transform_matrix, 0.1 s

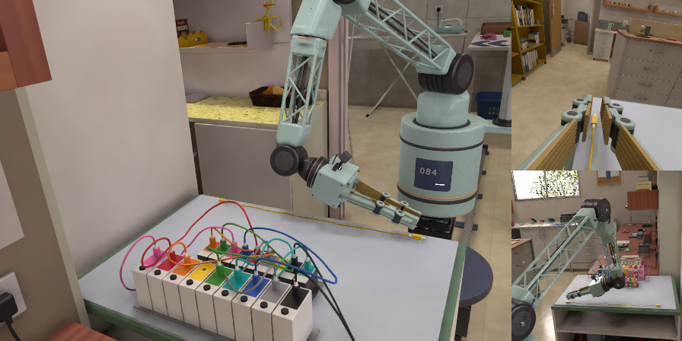R 704 16 66, 0 94 -34, 100 0 0, 16. Base. Camera 1692 170 597, -80 -47 -38, -48 87 -7
matrix: -0.002 1.000 0.004 0.704 0.337 -0.003 0.941 0.016 0.941 0.003 -0.337 0.066; gripper: 0.016
base: 0.000 0.000 0.000

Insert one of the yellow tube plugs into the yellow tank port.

matrix: -0.004 1.000 0.002 0.704 0.345 -0.001 0.939 0.016 0.939 0.004 -0.345 0.065
